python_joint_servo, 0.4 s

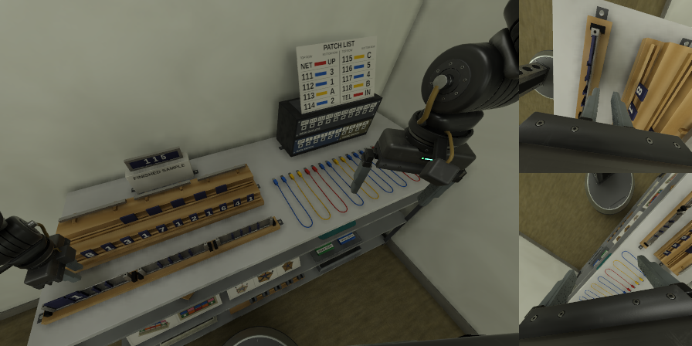R joints 142 43 -112 141 -70 35 -155, 348 -263 406, 0 0 -100, 30 95 0, 110. L joints 92 78 -118 116 -66 -11 56, 347 496 104, 0 0 -100, 94 34 0, 22. Torso joints 893. Camera 128 -4 709, 68 -4 -73, -6 -100 0
right.servo_j([2.476, 0.744, -1.951, 2.463, -1.214, 0.604, -2.707])
right.gripper.move(0.110)
left.servo_j([1.600, 1.356, -2.060, 2.032, -1.145, -0.194, 0.978])
left.gripper.move(0.022)
torso.move(0.893)

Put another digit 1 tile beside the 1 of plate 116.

right.servo_j([2.477, 0.744, -1.950, 2.468, -1.212, 0.604, -2.703])
left.servo_j([1.598, 1.135, -2.056, 1.807, -1.117, -0.094, 0.994])
